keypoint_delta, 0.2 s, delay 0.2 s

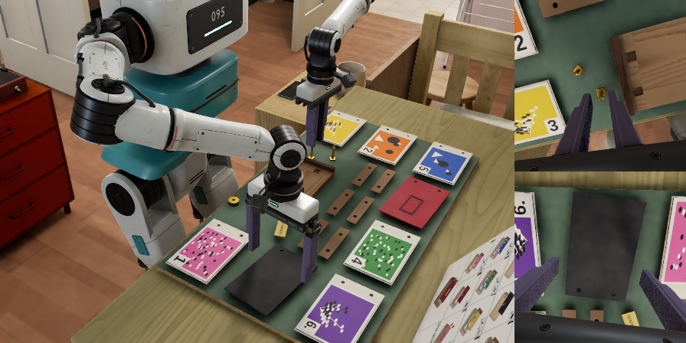R 55 784 801, 0 100 0, -77 0 64, 119. L 156 769 1213, -1 100 0, -64 0 -77, 24. Base. Camera 844, 1 58 81, 100 -1 0

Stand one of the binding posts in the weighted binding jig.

L499519500501500499500500500 B500500500
